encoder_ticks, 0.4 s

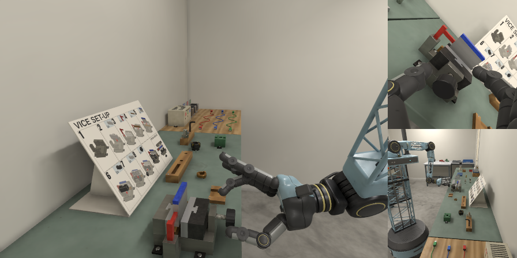R joints -96 88 -16 116 38 -88 76, 320 575 92, 62 77 -17, 66 -38 65, 66, tips 0 -45 176, 30 118 163, 0 44 178, -30 124 157. Torso joints 828. Base. Camera 22 910 401, 76 -59 -26, -61 -79 0
953,3051,1871,3368,2484,1046,2915,66,0,-45,176,30,118,163,0,44,178,-30,124,157,828,0,0,2048

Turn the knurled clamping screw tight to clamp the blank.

953,2967,1803,3430,2293,1194,2790,66,0,-46,176,30,122,159,0,44,178,-30,124,157,827,0,0,2048
